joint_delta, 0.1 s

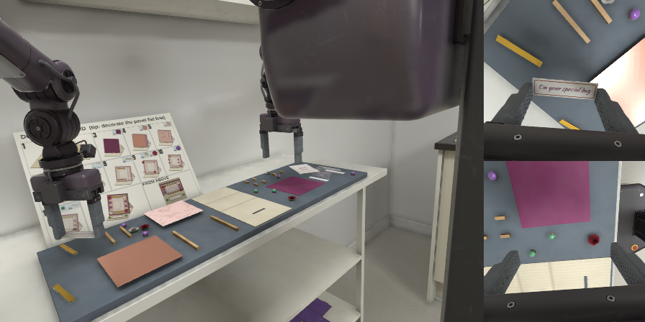R joints 106 50 -120 118 -70 1 65, 411 -211 1028, 0 0 -100, -100 0 0, 110. L joints 100 53 -123 96 -64 3 84, 480 304 978, 0 0 -100, -75 -66 0, 75. Torso joints 860. Base. Camera -132 386 1221, 75 -62 -24, -65 -75 -8

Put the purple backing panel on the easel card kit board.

R500500500499500500499500 L497517500462498513480496 B500500500
